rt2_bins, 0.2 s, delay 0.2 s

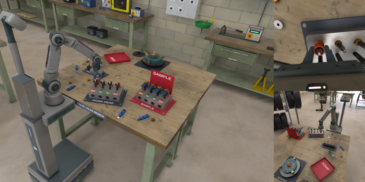R 408 -174 1081, -1 0 -100, 40 -92 0, 33. Base. Camera -781 -1297 2050, 72 42 -55, 54 -84 6

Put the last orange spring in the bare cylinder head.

0 128 128 128 128 128 128 145 128 128 128
